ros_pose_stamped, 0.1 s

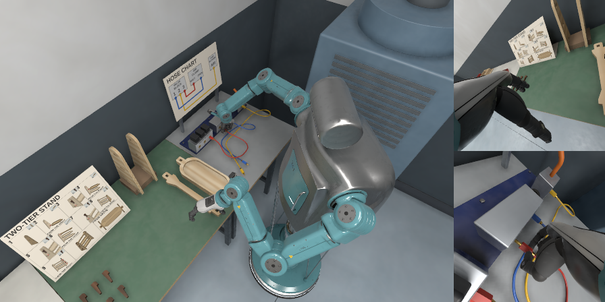R 318 -571 33, 26 19 -95, -69 -66 -31, 0, tips 18 39 105, 19 62 108, 7 45 62. L 469 62 286, 0 0 -100, -100 0 0, 96, tips 15 12 123, 21 -106 124, 4 -106 125. Base. Camera 461 561 1315, -8 -61 -79, -99 14 0
right_pose: {position: {x: 0.3183, y: -0.5713, z: 0.0333}, orientation: {x: -0.906, y: 0.391, z: -0.083, w: 0.138}}
right_gripper: {position: 0.0000}
right_thumb: {thumb_x: 0.0184, thumb_y: 0.0387, thumb_z: 0.1045}
right_index: {index_x: 0.0188, index_y: 0.0619, index_z: 0.1078}
right_middle: {middle_x: 0.0067, middle_y: 0.0446, middle_z: 0.0624}
left_pose: {position: {x: 0.4688, y: 0.0620, z: 0.2858}, orientation: {x: -0.707, y: 0.707, z: 0.000, w: 0.000}}
left_gripper: {position: 0.0960}
left_thumb: {thumb_x: 0.0152, thumb_y: 0.0120, thumb_z: 0.1231}
left_index: {index_x: 0.0212, index_y: -0.1056, index_z: 0.1242}
left_middle: {middle_x: 0.0041, middle_y: -0.1062, middle_z: 0.1253}
base: {forward: 0.0000, left: 0.0000, turn_left: 0.000}

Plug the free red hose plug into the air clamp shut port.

right_pose: {position: {x: 0.3176, y: -0.5732, z: 0.0343}, orientation: {x: -0.906, y: 0.391, z: -0.083, w: 0.138}}
right_thumb: {thumb_x: 0.0203, thumb_y: 0.0548, thumb_z: 0.0940}
right_index: {index_x: 0.0221, index_y: 0.0424, index_z: 0.0953}
right_middle: {middle_x: 0.0067, middle_y: 0.0446, middle_z: 0.0623}
